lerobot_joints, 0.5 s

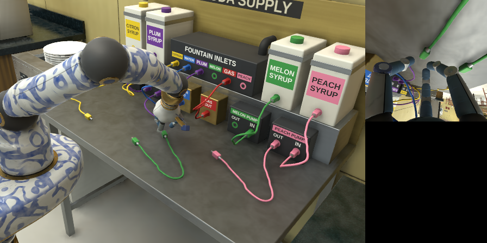R joints 77 55 66 110 -27 41 -154, 501 -99 51, 24 46 -86, -86 51 3, 21, tips 0 -36 146, 9 5 147, -8 5 146. Torso joints 476. Base. Camera -230 -817 648, 66 57 -49, 67 -74 4
{"j1.pos": 76.9, "j2.pos": 55.0, "j3.pos": 65.8, "j4.pos": 110.5, "j5.pos": -26.9, "j6.pos": 40.7, "j7.pos": -153.6, "grip.pos": 15, "thumb_x.pos": 0.0, "thumb_y.pos": -35.8, "thumb_z.pos": 146.2, "index_x.pos": 8.6, "index_y.pos": 4.9, "index_z.pos": 147.0, "middle_x.pos": -8.2, "middle_y.pos": 4.6, "middle_z.pos": 146.2, "t1.pos": 476.2, "forward.pos": 0.0, "left.pos": 0.0, "turn_left.pos": 0.0}

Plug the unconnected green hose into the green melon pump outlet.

{"j1.pos": 75.3, "j2.pos": 57.5, "j3.pos": 61.9, "j4.pos": 111.1, "j5.pos": -29.6, "j6.pos": 37.0, "j7.pos": -153.7, "grip.pos": 14, "thumb_x.pos": 0.0, "thumb_y.pos": -35.0, "thumb_z.pos": 146.2, "index_x.pos": 9.0, "index_y.pos": 4.9, "index_z.pos": 147.1, "middle_x.pos": -8.7, "middle_y.pos": 4.9, "middle_z.pos": 146.7, "t1.pos": 476.2, "forward.pos": -0.1, "left.pos": 0.0, "turn_left.pos": 0.0}
